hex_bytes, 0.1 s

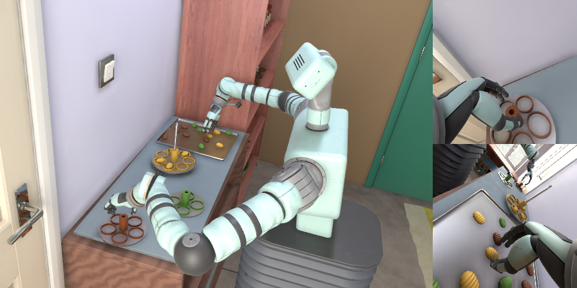R 79 896 1662, -8 100 4, -52 -1 -85, 36, tips 13 15 104, 18 64 105, 3 63 105. L -183 862 1024, 3 93 36, 100 0 -6, 45, tips 13 -10 104, 18 -68 106, 4 -68 105. Base. Camera 948, 6 50 86, 99 -12 0

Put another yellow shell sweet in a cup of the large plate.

8067F982B7FA7D57E492D7FF8228008007E08008007DF800800800800800800800702800800800800800800800800800800800800
